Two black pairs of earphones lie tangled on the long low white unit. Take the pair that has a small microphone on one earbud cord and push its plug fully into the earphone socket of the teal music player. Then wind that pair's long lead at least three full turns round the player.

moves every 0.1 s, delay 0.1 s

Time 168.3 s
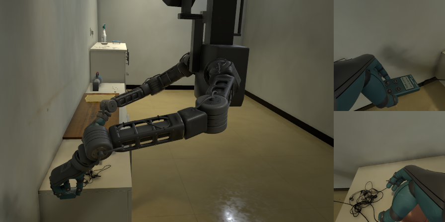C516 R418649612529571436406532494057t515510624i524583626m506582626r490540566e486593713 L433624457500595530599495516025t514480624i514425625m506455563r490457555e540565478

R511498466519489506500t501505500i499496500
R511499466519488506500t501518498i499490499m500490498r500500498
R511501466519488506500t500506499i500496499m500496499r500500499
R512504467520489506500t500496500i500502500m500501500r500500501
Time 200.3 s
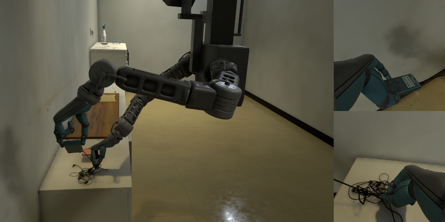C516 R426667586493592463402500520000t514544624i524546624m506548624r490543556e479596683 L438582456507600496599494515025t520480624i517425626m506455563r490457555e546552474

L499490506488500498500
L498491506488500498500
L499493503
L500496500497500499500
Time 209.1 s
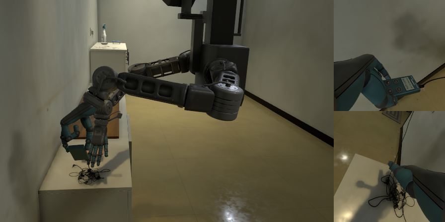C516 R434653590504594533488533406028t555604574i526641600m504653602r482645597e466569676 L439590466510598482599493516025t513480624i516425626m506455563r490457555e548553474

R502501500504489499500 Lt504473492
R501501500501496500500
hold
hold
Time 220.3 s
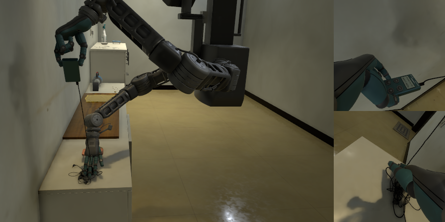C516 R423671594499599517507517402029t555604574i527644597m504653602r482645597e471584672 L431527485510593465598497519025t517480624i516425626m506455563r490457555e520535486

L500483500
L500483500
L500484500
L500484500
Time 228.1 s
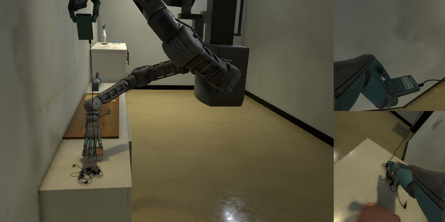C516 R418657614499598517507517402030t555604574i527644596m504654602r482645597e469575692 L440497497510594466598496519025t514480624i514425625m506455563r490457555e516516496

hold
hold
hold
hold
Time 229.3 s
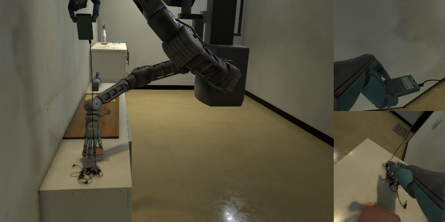C516 R418657614499599517507517402030t555604574i527644596m504654602r482645597e469575694 L440497497511594467598496520025t514480624i514425625m506455563r490457555e516515496

R505466529496512497500 L498524532518487491500e498490508
R508459536496514496500 L498530539523484489500e500489507
R509455538495516496500 L498531540524482487500e498490508
R510457538494516496500 L499529539525483486500e494495508
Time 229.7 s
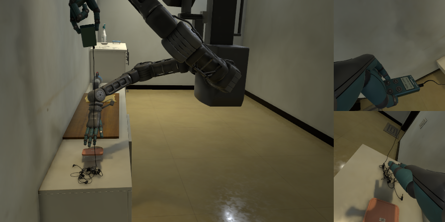C516 R420644624505599512493513401030t555604574i527644596m504654602r482645597e472569708 L439506510525597492592479532025t514480624i514425625m506455563r490457555e515512498

R510461542494518495500 L499527537525484485500e492501507
R511465546494519494500 L499526535525485484500e490506505
R513472551493521494500 L498523534525486483500e489511504
R514477554492522494500 L498521533525486483500t503474493e489516501
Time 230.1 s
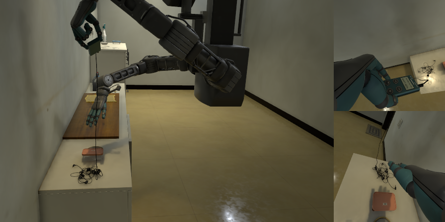C516 R424627641513599501469505405030t555604574i527644596m504654602r482645597e483561729 L439518527541585533576448539025t514480624i514425625m506455563r490457555e512512501

R514480555492523493500 L499520532526487483500
R514482555493523493500 L499520531527489484500
R515483555493523493500 L498521531528490485500
R515483555492523494500 L498522531529490487500
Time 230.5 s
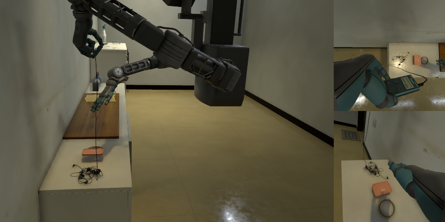C516 R430618664520597485440500420030t555604574i527644596m504654602r482645597e502556746 L438525542549555568554420525025t515480624i514425625m506455563r490457555e508521500

R515483556492523494500 L497524532530490489500
R515484555493522494500 L497525533530491491500e508538482
R513486546494519494500 L496525533531491494500e512540482
R509489533495514496500 L495525533532491498500e512545484
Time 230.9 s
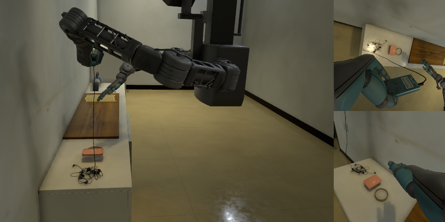C516 R436610689520592466415499448030t555604574i527644596m504654602r482645597e528549757 L436534559543507590538408490025t515480624i514425625m506455563r490457555e510540492

R504494517497508498500 L493524533532491500500e510556491
R501499506 L493522534532491503500e507564499
L493517532530490508500e508568506
L494511527527488513500e510566511
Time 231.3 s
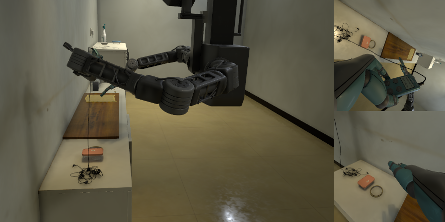C516 R438608695518590460410500457030t555604574i527644596m504654602r482645597e532547757 L433541571533471590541419458025t515480624i514425625m506455563r490457555e513558490

L499506516520484518500e517557509
L503504505511482521500e524541501
R500500499 L505501495499481522500
L504499491490481522500
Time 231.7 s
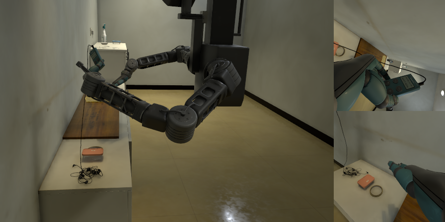C516 R438608695519590461410500457030t555604574i527644596m504654602r482645597e532548757 L432544578525453585568446450025t515480624i514425625m506455563r490457555e519581493

L501496492483482520500
L500495497478484518500
L498493501476485517500
L495492503475485516500
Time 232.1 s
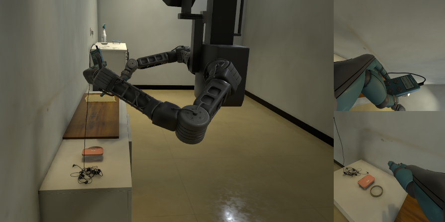C516 R438608695519590461410500457030t555604574i527644596m504654602r482645597e532548757 L432544576510484598592464485025t515480624i514425625m506455563r490457555e527572484

L493491503475484516500
L491490502476484516500
L490491502476485516500
L489493502475486517500
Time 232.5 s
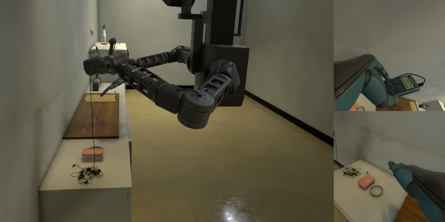C516 R438608695519590461410500457030t555604574i527644596m504654602r482645597e532548757 L429542577487519597598486516025t515480624i514425625m506455563r490457555e527559482

L489495503474486517500
L489497503474486517500
L490497503475486518500
L492498504475487518500
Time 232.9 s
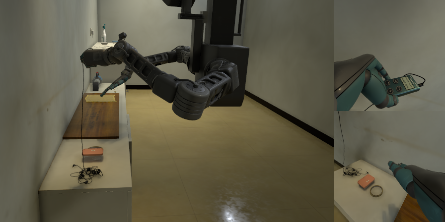C516 R438608695519590461410500457030t555604574i527644596m504654602r482645597e532548757 L424541578465544583594513533025t515480624i514425625m506455563r490457555e523556483

L495498504475487518500
L497497504476486518500e483498512
L501497503477486519500e486498510
L505498503477486520500
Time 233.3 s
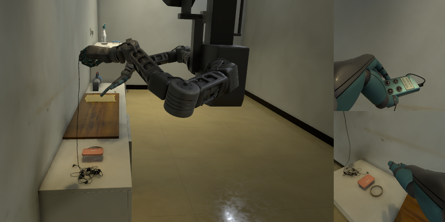C516 R438608695519590461410500457030t555604574i527644596m504654602r482645597e532548757 L421540578435557550576553538025t515480624i514425625m506455563r490457555e514555489

L509499501477486520500
L512499500478486520500
L515500499478486520500
L517501498478485520500e491503509
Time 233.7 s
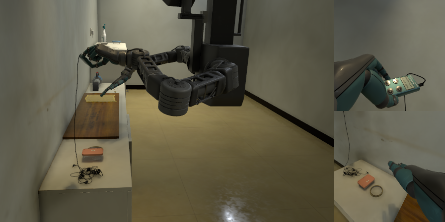C516 R438608695519590461410500457030t555604574i527644596m504654602r482645597e532548757 L424540577413547517550582529025t515480624i514425625m506455563r490457555e510557492

L518502496478485521500t501474493e493502507
L518501496479486520500e494503507
L516502496483488517500e496505505
L512501497487491513500e497501504
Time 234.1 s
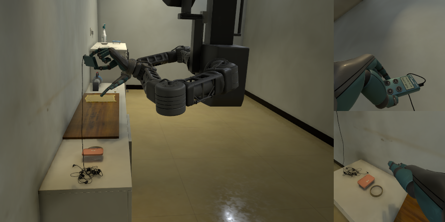C516 R438608695519590461410500457030t555604574i527644596m504654602r482645597e532548757 L431539575403521487520598507025t514480624i514425625m506455563r490457555e508558495

L506501498493495507500
hold
L500500500
L500500500500500500500
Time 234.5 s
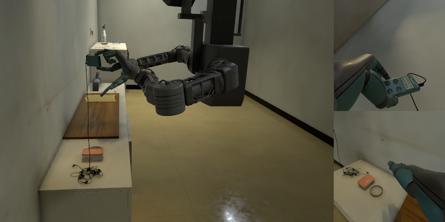C516 R438608695519590461410500457030t555604574i527644596m504654602r482645597e532548757 L433539574403511479511599500025t514480624i514425625m506455563r490457555e507558495

hold
hold
hold
hold
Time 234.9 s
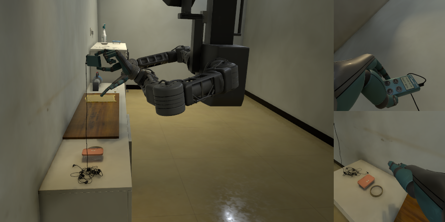C516 R438608695519590461410500457030t555604574i527644596m504654602r482645597e532548757 L433539574403511479511599500025t514480624i514425625m506455563r490457555e507558495

hold
hold
hold
hold
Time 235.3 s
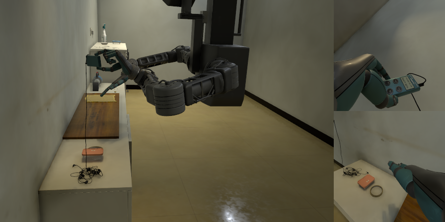C516 R438608695519590461410500457030t555604574i527644596m504654602r482645597e532548757 L433539574403511479511599500025t514480624i514425625m506455563r490457555e507558495

hold
hold
L499501501500499502500
L493508505499495509500
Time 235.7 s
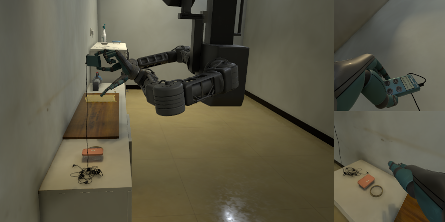C516 R438608695519590461410500457030t555604574i527644596m504654602r482645597e532548757 L433539574403511479511599500025t514480624i514425625m506455563r490457555e507558495

L488516509498490517500
L486520512492485524500
L487520514485481527500e482532535
L492516511476477524500e490530527
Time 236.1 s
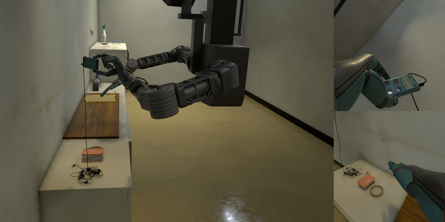C516 R438608695519590461410500457030t555604574i527644596m504654602r482645597e532548757 L429545577408483464486599491025t514480624i514425625m506455563r490457555e498568508

L497512507471475518500e498523515
L499507504469473513500e500508505
L498507503468472510500t503474493e499498501
L498506504469470507500t503477495i504524494e498491498
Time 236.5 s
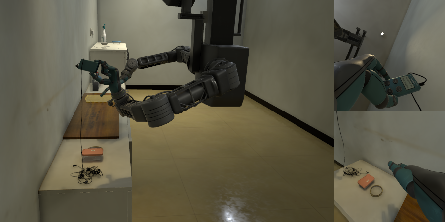C516 R438608695519590461410500457030t555604574i527644596m504654602r482645597e532548757 L428548579430449450474583451025t514480624i514425625m506455563r490457555e498574512

L498506504470469504500t503475494i504526493
L498505505470468500500t502477495i503524494m500500499
L498505504471467497500t502474494i502526493
L498505504472466494500t503473493i503527492e506489486
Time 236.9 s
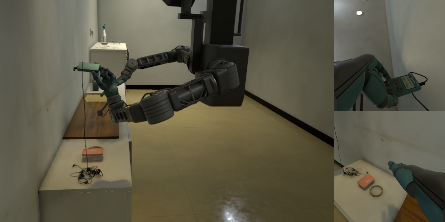C516 R438608695519590461410500457030t555604574i527644596m504654602r482645597e532548757 L428549582456423454502551414025t515481624i516426625m506455563r490457555e498570510

L498505504473467491500
L498503504473468488500
L499504503473468484500e508491486
L500504502473470481500e506489489
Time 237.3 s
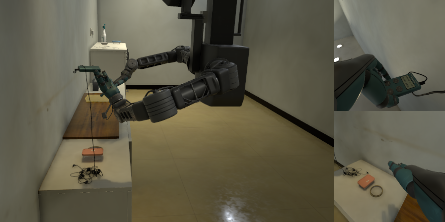C516 R438608695519590461410500457030t555604574i527644596m504654602r482645597e532548757 L427551584464412470554507416025t516481625i516426625m506455562r490457555e501566503

L500503502474472478500e504488491
L497502504474475475500
L495501506474479471500e494477502
L494501507476482468500e489470508
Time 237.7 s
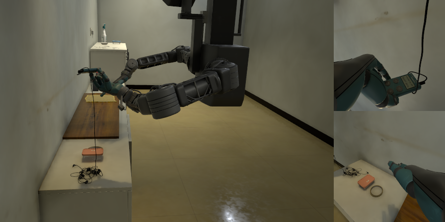C516 R438608695519590461410500457030t555604574i527644596m504654602r482645597e532548757 L426553586444419484575458448025t516480625i516426625m506455562r490457555e501559501

L494500506477484467500
L496501502478486466500
L499501497479488465500
L506501490481487463500
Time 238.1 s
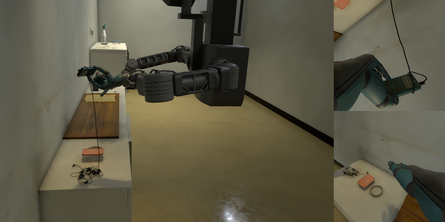C516 R438608695519590461410500457030t555604574i527644596m504654602r482645597e532548757 L423554588417444490556420479025t516480625i516426625m506455562r490457555e497549505

L512500482483484462500e493465516
L516500476486481463500e494466517
L519499471489477464500e495470518
L521499469494473465500e498465519
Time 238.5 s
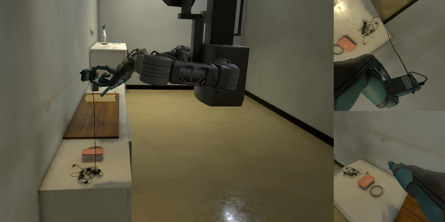C516 R438608695519590461410500457030t555604574i527644596m504654602r482645597e532548757 L427556581403490478509401508025t516480625i516426625m506455562r490457555e495536511

L522499470497469467500e502458520
L519498474500466470500e503457523
L516500479503464472500e503463525
L512500486505462475500e502469528
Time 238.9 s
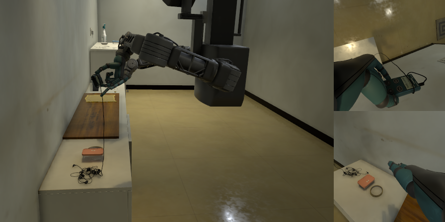C516 R438608695519590461410500457030t555604574i527644596m504654602r482645597e532547757 L438557567430535437454411502025t516480625i516426625m506455562r490457555e495516522

L508501491507462477500e501475531
L504500499509461480500e499482533
L501500505510460484500e494496528
L498501510511459487500e488512519
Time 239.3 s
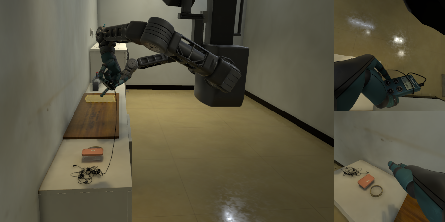C516 R438608695519590461410500457030t555604574i527644596m504654602r482645597e532548757 L443558564486557419439431462025t516480625i516426625m506455562r490457555e494509534

L495502512512459488500e488520511
L492502513513459491500e489522503
L488502513513459493500e491522497
L483503515513459495500e493525491
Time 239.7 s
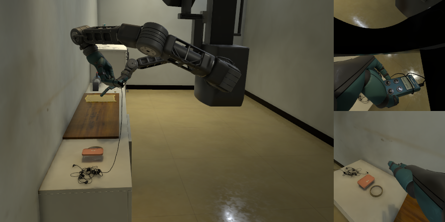C516 R438608695519590461410500457030t555604574i527644596m504654602r482645597e532548757 L443559569534568435461448424025t516480625i516426625m506455562r490457555e490516537

L478503516513458498500
L473504513511457500500
L471504509509457501500e503518471
L473506503507457502500e510521457
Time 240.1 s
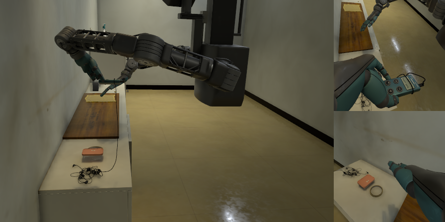C516 R438608695519590461410500457030t555604574i527644596m504654602r482645597e532548757 L434561577565575486519466408025t516481625i516426625m506455562r490457555e488526529

L479506496506456504500e518517444
L488505493506456506500e532507435
L498505495506456507500e543499434
L507505497506458509500e550493439
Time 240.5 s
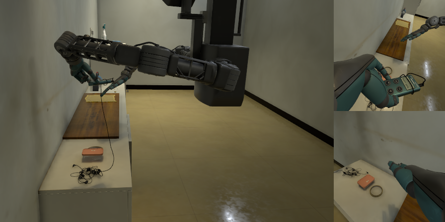C516 R438608695519590461410500457030t555604574i527644596m504654602r482645597e532548757 L426563578558577527566475429025t516481625i516426625m506455562r490457555e495531512

L513507499506460511500e552490448
L514506500506466512500e547487462
L511505501506473512500
L506502500504483509500
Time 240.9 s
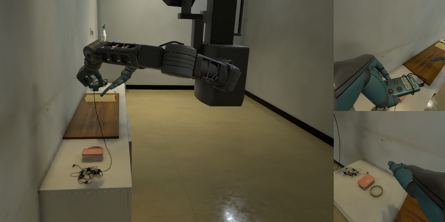C516 R438608695519590461410500457030t555604574i527644596m504654602r482645597e532548757 L429566578518579559598493480025t516481625i516426625m506455562r490457555e519525489

L503500501
L500500500500498501500
L499500500
hold
